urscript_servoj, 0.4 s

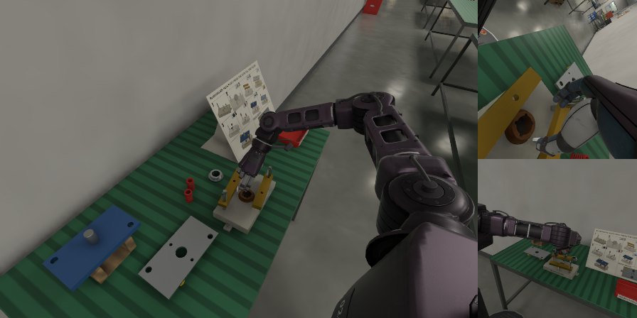R joints 73 82 -98 90 131 -58 -110, 393 -365 913, 21 1 -98, -3 100 0, 55, tips 13 5 104, 20 73 106, 5 73 105, -8 34 55, -18 33 50. Torso joints 715. Base. Camera 231 115 1493, 28 -67 -69, -90 -43 5
servoj([1.2741, 1.4379, -1.7127, 1.5627, 2.2897, -1.0057, -1.9142])
rq_move(81)
set_thumb([0.013, 0.005, 0.104])
set_index([0.020, 0.073, 0.106])
set_middle([0.005, 0.073, 0.105])
set_ring([-0.008, 0.034, 0.055])
set_little([-0.018, 0.033, 0.050])
set_torso([0.715])
set_base([0.000, 0.000, 0.0000])

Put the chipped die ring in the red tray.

servoj([1.1937, 1.3900, -1.7284, 1.4999, 2.3380, -0.9435, -2.0019])
set_thumb([0.013, 0.006, 0.104])
set_base([0.000, 0.000, -0.0001])
